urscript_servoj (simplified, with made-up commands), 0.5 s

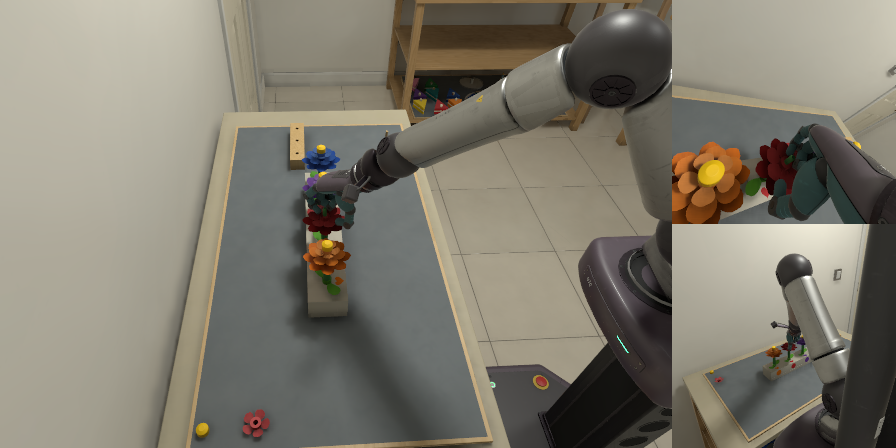R joints 7 43 -25 98 -100 -10 123, 594 -246 148, 9 5 -99, 79 -61 4, 23, tips 16 21 106, 16 73 108, 7 43 74, -10 41 64, -22 40 58. Torso joints 728. Base. Camera 630 415 819, -5 -69 -72, -100 6 2
servoj([0.1233, 0.7534, -0.4343, 1.7062, -1.7443, -0.1660, 2.1549])
rq_move(195)
set_thumb([0.016, 0.021, 0.106])
set_index([0.016, 0.073, 0.108])
set_middle([0.007, 0.043, 0.074])
set_ring([-0.010, 0.041, 0.064])
set_little([-0.022, 0.040, 0.058])
set_torso([0.728])
set_base([0.000, 0.000, 0.0000])

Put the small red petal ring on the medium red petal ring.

servoj([0.0730, 0.7453, -0.5036, 1.7052, -1.8059, -0.2061, 2.2403])
rq_move(193)
set_middle([0.007, 0.043, 0.073])
set_ring([-0.010, 0.040, 0.066])
set_little([-0.021, 0.039, 0.059])
